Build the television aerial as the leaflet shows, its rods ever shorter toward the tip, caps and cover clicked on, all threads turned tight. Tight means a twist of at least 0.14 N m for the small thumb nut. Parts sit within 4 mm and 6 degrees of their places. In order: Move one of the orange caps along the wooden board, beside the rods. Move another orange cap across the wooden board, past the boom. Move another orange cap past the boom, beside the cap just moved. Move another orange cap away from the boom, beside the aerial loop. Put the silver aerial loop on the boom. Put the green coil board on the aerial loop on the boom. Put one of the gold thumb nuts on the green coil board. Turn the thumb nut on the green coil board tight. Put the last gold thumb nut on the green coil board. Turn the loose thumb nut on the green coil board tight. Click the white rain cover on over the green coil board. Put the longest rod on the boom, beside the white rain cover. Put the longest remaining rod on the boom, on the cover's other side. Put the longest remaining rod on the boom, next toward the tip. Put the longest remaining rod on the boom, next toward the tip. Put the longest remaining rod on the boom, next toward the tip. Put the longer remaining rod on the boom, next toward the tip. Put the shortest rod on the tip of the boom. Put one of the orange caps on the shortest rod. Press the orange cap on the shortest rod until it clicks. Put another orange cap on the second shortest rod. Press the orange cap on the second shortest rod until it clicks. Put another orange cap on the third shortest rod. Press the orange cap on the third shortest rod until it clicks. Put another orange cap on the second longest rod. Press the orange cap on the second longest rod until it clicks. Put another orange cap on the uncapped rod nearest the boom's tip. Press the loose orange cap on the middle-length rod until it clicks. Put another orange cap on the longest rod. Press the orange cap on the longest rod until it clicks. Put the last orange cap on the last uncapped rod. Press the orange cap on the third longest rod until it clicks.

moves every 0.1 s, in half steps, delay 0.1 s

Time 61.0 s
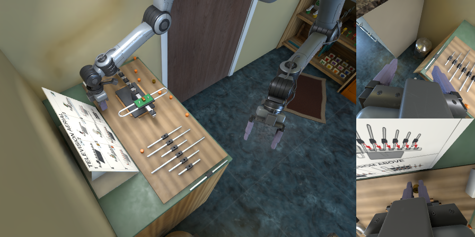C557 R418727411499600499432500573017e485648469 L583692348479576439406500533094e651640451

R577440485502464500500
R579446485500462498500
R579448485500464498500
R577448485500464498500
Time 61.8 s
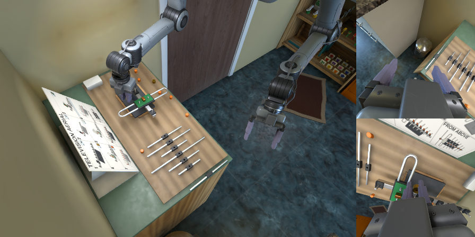C557 R452703405499600499404500527017e502652481 L583692348479577439406500533094e651640451

R557490490500474500500
R536508494500484500500
R518520497500492500500
R506518498
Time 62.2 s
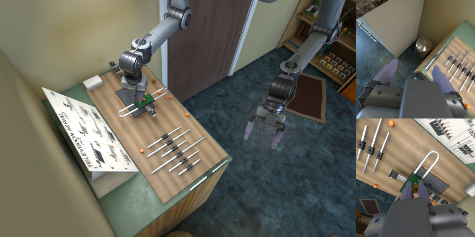C557 R461703403499600500401500513017e504653483 L583692348479577439406500533094e651640451

R500506500
hold
hold
R500506500
R500514500
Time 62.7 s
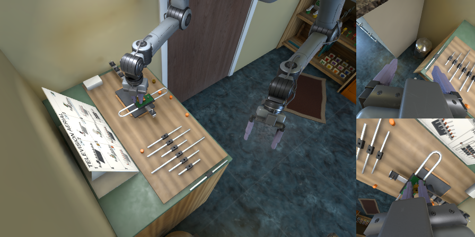C557 R461705403499600499401500513017e504653483 L583692348479576439406500533094e651640451

R498516500
R498514500
hold
hold
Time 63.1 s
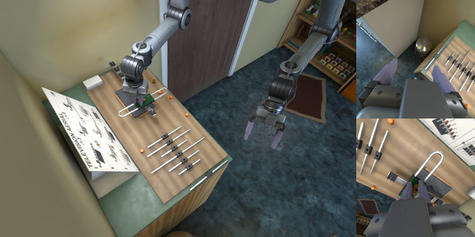C557 R461708403499600499401500513017e503653483 L583692348479576439406500533094e651640451

hold
R500504500
R500506500500506498500
R496504502500542498500
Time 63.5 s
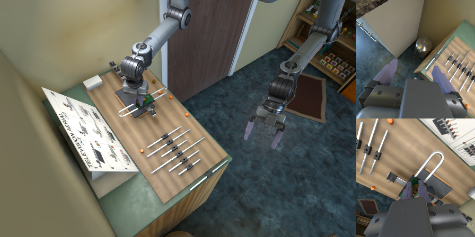C557 R461709403500600499401500515017e504653483 L583692348479576439406500533094e651640451

R494500504500582500500
R492500505500600500500
R494500506500602500500
R495500508502602500500
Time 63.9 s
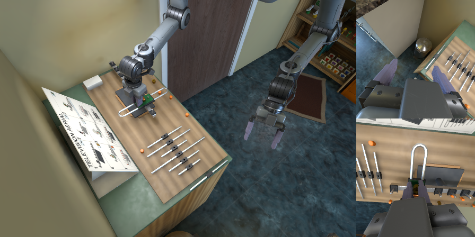C557 R460709404500600499434500575017e502653484 L583692348479576439406500533094e651640451

R495500508500602500500
R497500508500602500500
R499500508502596500500
R500500506500560500500
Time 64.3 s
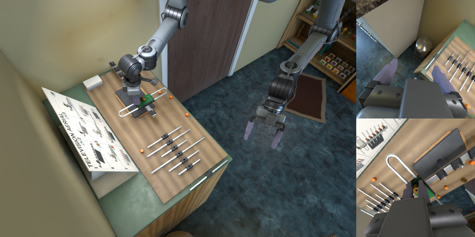C557 R459709405500600500496500600017e501653484 L583692348479576439406500533094e651640451

hold
R500500500
hold
R500500500500500500510
R500500500500500500508
hold
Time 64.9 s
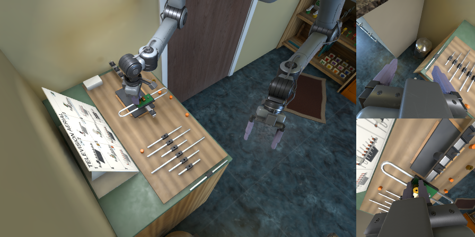C557 R459709406500600500513500599017e500652484 L583692348479576439406500533094e651640451

hold
R500500498500492500500
R500500496500456500500
R500500494500418500500
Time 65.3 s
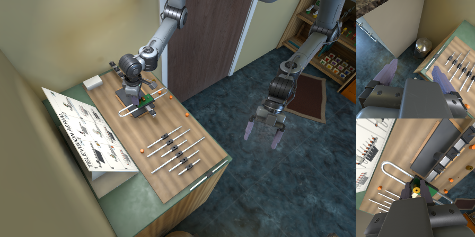C557 R459709406500600500506500600025e500652484 L583692348479576439406500533094e651640451

R503500492500400500500
R505500492500398500500
R507500492500398500500
R506500494500398500500
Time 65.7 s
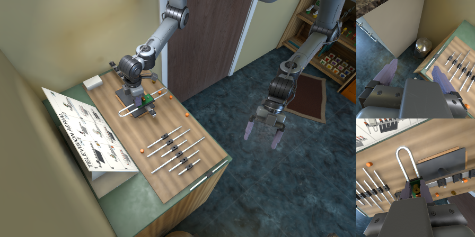C557 R460709404500600500436500577025e502653484 L583692348479576439406500533094e651640451

R506500496500398500500
R506500496500406500475
R504500498500442500500
R502500498
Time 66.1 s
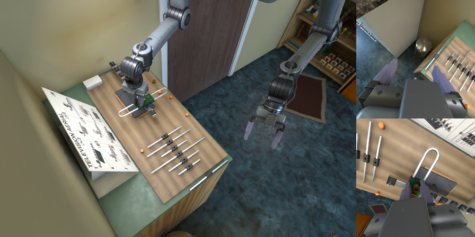C557 R461709403500600500401500516025e503653483 L583692348479576439406500533094e651640451

hold
hold
R500500500500500500500
R498500500500506500500
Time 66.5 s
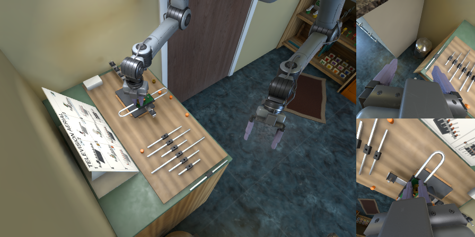C557 R461709403500600500401500513017e503653483 L583692348479576439406500533094e651640451

R496500502500544500500
R492500503500584500500
R492500503500600500500
R492500505500602500500
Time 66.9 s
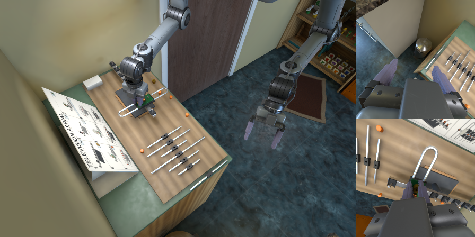C557 R460709403500600500415500553017e502653484 L583692348479576439406500533094e651640451

R493500508500602500500
R495500508500602500500
R497500508500602500500
R499500508500594500510
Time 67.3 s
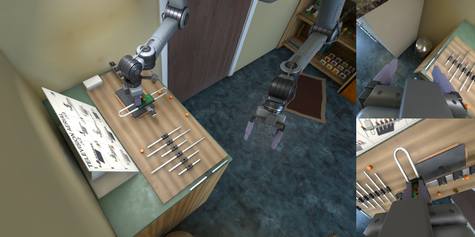C557 R459709405500600500477500597017e500653484 L583692348479576439406500533094e651640451

R500500506500558500508
R500500502500520500500
hold
R500500498500492500500
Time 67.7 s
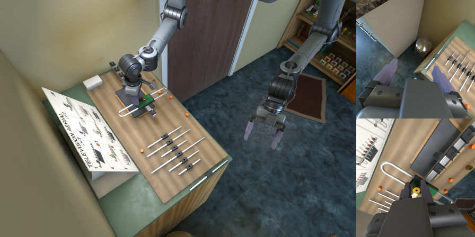C557 R459709406500600500513500599027e500652484 L583692348479576439406500533094e651640451

R500500496500456500500
R501500492500416500500
R503500492500400500500
R505500492500398500500
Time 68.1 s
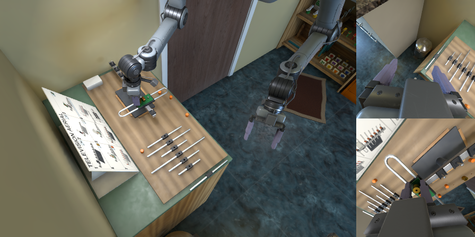C557 R459709405500600500471500596025e501653484 L583692348479576439406500533094e651640451

R505500492500398500500
R506500494500398500500
R506500496500398500500
R506500498500406500475
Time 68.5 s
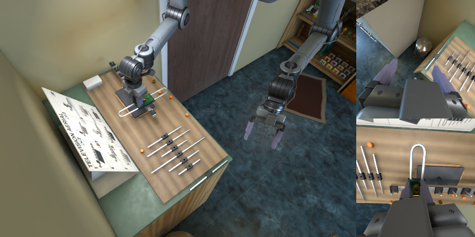C557 R460709403500600500412499547025e503653484 L583692348479576439406500533094e651640451

R506500498500442498500
R502500498500480498500
hold
hold
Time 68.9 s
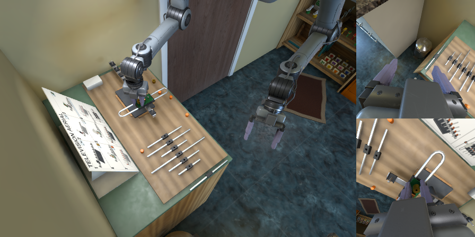C557 R461709403500600500401500512018e503653483 L583692348479576439406500533094e651640451

hold
R498500502500508500500
R496500502500544500500
R492500503500582502500
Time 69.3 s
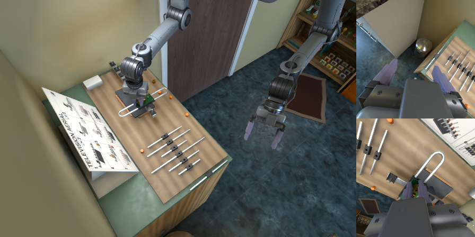C557 R461709403500600500402500519017e503653483 L583692348479576439406500533094e651640451

R492500505500600502500
R494500506500602500500
R495500508500602500500
R495500508500602500500
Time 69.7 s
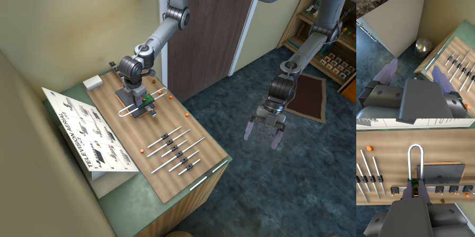C557 R460709404500600500441500581017e502653484 L583692348479576439406500533094e651640451

R497500510500602500500
R499500508500594500500
R500500506500558500500
R500500502500520500500
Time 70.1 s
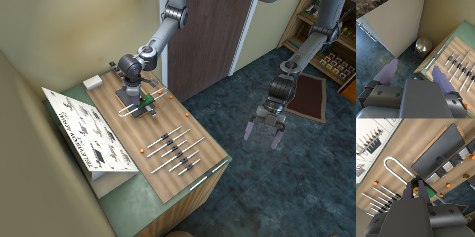C557 R459709406500600500509500600017e500652484 L583692348479576439406500533094e651640451

hold
hold
R500500500500500500510
R500500500500500500508
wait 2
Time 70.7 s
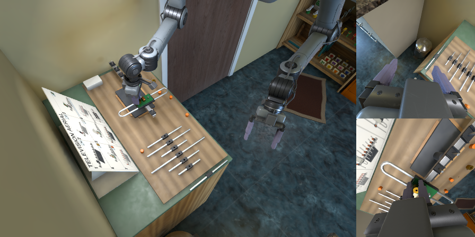C557 R459709406500600500513500599017e500652484 L583692348479576439406500533094e651640451

hold
hold
R500500498500476500500
R500500494500434500500
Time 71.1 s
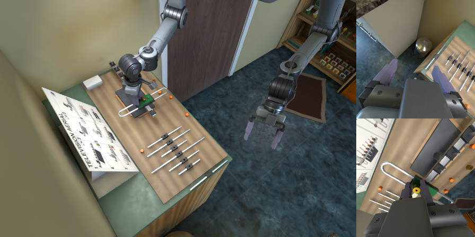C557 R459709406500600500511500599025e500652484 L583692348479576439406500533094e651640451

R503500492500406500500
R505500492500398500500
R505500492500398500500
R505500492500398500500
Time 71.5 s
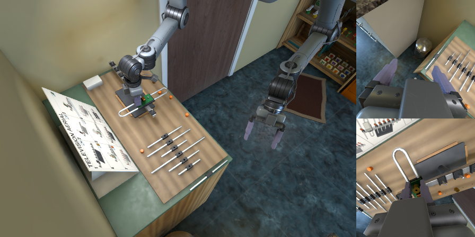C557 R460709404500600500444500583025e502653484 L583692348479576439406500533094e651640451

R506500494500398500500
R508500497500398500500
R506500498500422500475
R502500500500464500500
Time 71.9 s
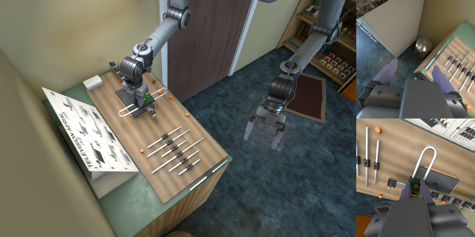C557 R461709403500600500402500521025e503653483 L583692348479576439406500533094e651640451

hold
R500500500500500500500
hold
hold
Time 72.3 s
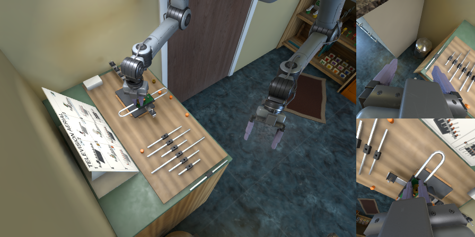C557 R461709403500600500401500512017e503653483 L583692348479576439406500533094e651640451

R498500500500524500500
R494500502500566500500
R492500503500594500500
R492500503500602500500
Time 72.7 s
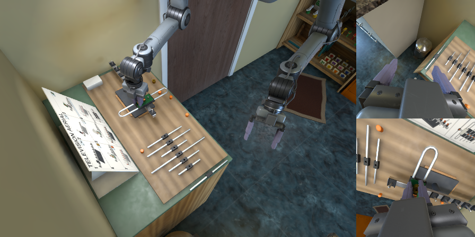C557 R460709403500600500415500552017e503653484 L583692348479576439406500533094e651640451

R494500506500602500500
R493500508500602500500
R495500508500602500500
R497500508500602500500
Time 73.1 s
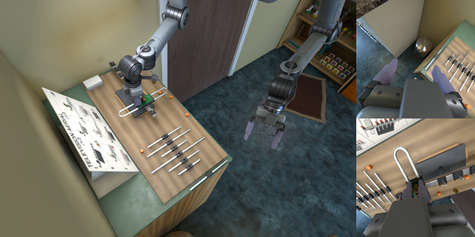C557 R459709405500600500477500597017e501653484 L583692348479576439406500533094e651640451

R498500506500578500510
R500500504500536500508
R498500500500508500500
hold
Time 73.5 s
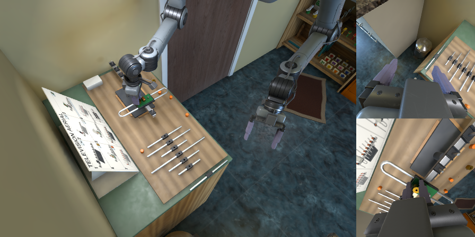C557 R459709406500600500513500599025e500652484 L583692348479576439406500533094e651640451

R500500498500476500500
R502500496500434500500
R503500492500406500500
R503500490500398500500
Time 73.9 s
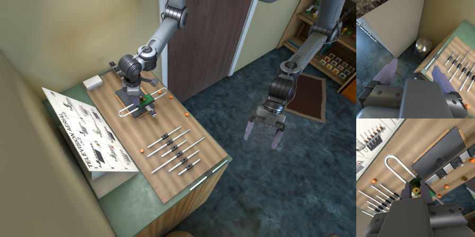C557 R459709405500600500471500596025e501653484 L583692348479576439406500533094e651640451

R505500492500398500500
R506500494500398500500
R506500496500398500500
R508500497500398500500
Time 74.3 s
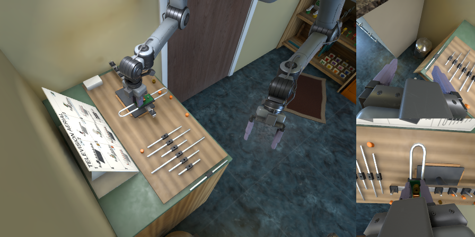C557 R460709403500600500411500546025e502653484 L583692348479576439406500533094e651640451

R506500496500422500475
R502500498500464500500
hold
hold
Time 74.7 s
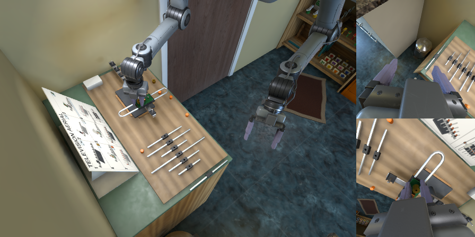C557 R461709403499600500401499513020e503653483 L583692348479576439406500533094e651640451

hold
R500500500500500500500
R498500502500524500500
R494500502500566500500
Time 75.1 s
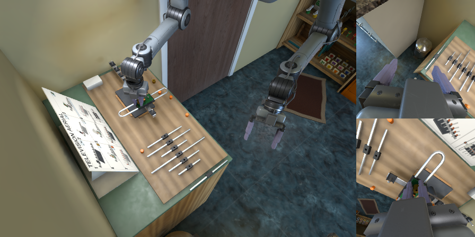C557 R461709403500600500402500520017e503653483 L583692348479576439406500533094e651640451

R492500503500594500500
R492500505500600500500
R493500508500602500500
R495500508500602500500
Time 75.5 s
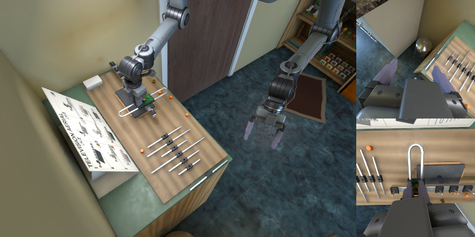C557 R460709404500600500442500581017e502653484 L583692348479576439406500533094e651640451

R497500508500602500500
R497500508500602500500
R500500506500578500500
R500500504500536500500
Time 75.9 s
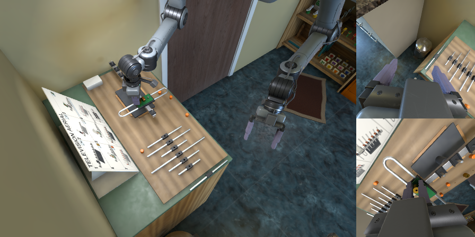C557 R459709406500600500509500600017e500652484 L583692348479576439406500533094e651640451

hold
hold
R500500500500500500500
hold
R500500500500500500510
R500500500500500500508
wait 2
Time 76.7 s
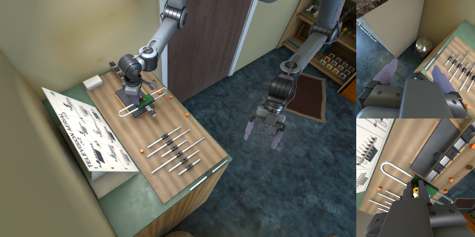C557 R459709406500600500513500599021e500652484 L583692348479576439406500533094e651640451

hold
hold
R500500498500476500500
R500500494500434500500
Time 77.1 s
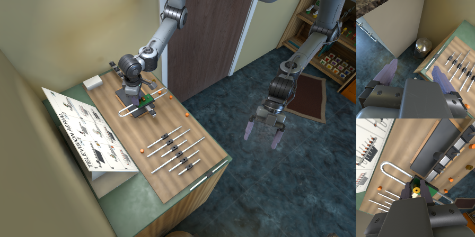C557 R459709406500600500506500600025e500652484 L583692348479576439406500533094e651640451

R501500492500406500500
R503500492500398500500
R505500492500398500500
R507500492498398500500
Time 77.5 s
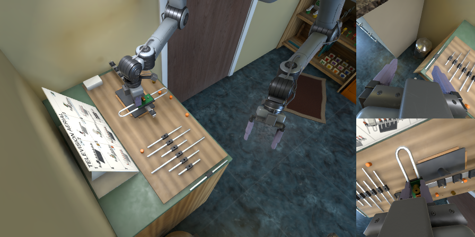C557 R460709404500600501436499577025e501653484 L583692348479576439406500533094e651640451

R506500494498398500500
R508500497500398500500
R506500498500422500475
R504500498500464500500
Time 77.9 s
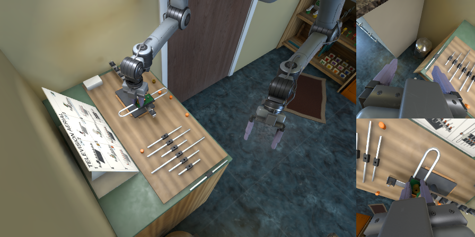C557 R461709403500600500401500516025e503653483 L583692348479576439406500533094e651640451

R502500500
hold
hold
hold
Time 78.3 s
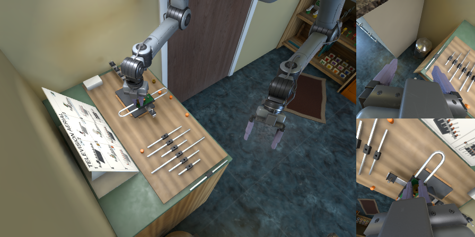C557 R461709403500600500401500513017e503653483 L583692348479576439406500533094e651640451

R498500500500524500500
R494500502500566500500
R492500503500594500500
R492500505500602500500
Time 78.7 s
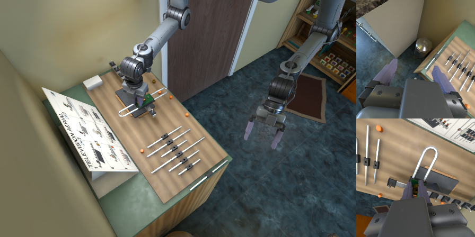C557 R460709403500600500415500553017e502653484 L583692348479576439406500533094e651640451

R494500506500602500500
R493500508500602500500
R495500508500602500500
R497500508500602500500
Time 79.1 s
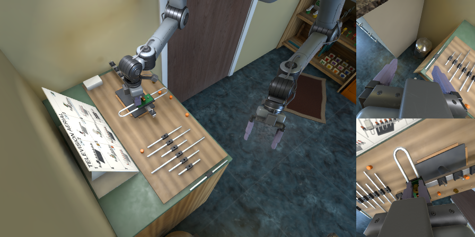C557 R459709405500600500477500597017e501653484 L583692348479576439406500533094e651640451

R500500506500578500510
R500500504500536500508
hold
R500500500500500500500
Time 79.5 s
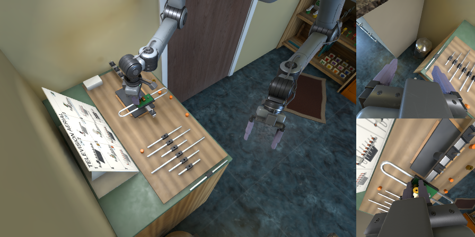C557 R459709406500600500513500599017e500652484 L583692348479576439406500533094e651640451

hold
hold
R500500498500476500500
R500500494500434500500
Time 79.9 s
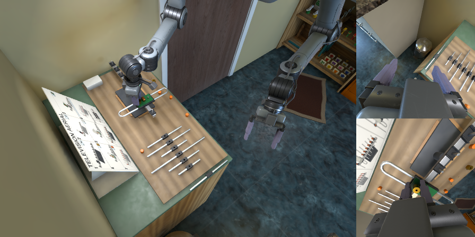C557 R459709406500600500506500600025e500652484 L583692348479576439406500533094e651640451

R501500492500406500500
R503500492500398500500
R505500492500398500500
R507500492500398500500
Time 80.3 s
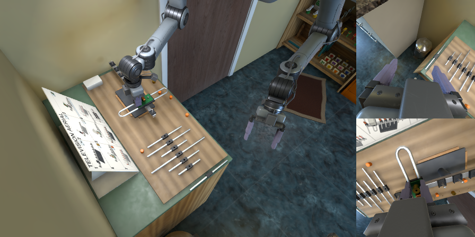C557 R460709404500600500436500577025e502653484 L583692348479576439406500533094e651640451

R506500494500398500500
R508500497500398498500
R506500498500422498475
R502500498500464500500
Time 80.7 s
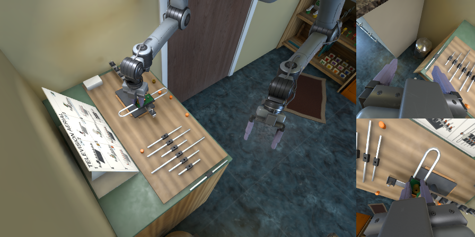C557 R461709403500600500401500516025e503653483 L583692348479576439406500533094e651640451

R500500500
hold
hold
hold
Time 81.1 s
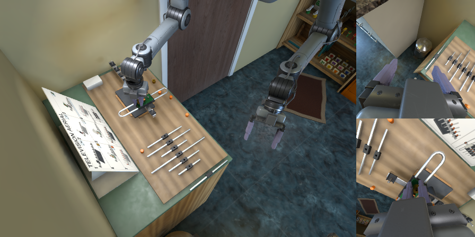C557 R461709403500600500401500512017e503653483 L583692348479576439406500533094e651640451

R498500502500524500500
R494500502500566500500
R492500503500594500500
R492500505500602500500
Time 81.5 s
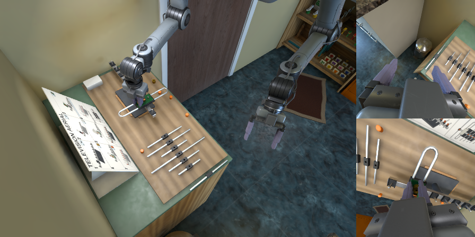C557 R460709403500600500415500553017e502653483 L583692348479576439406500533094e651640451

R493500508500602500500
R495500508500602500500
R497500508500602500500
R497500508500602500500
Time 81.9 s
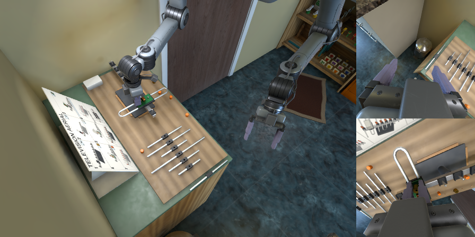C557 R459709405500600500477500597017e501653484 L583692348479576439406500533094e651640451

R500500506500578500500
R500500504500536500500
hold
hold
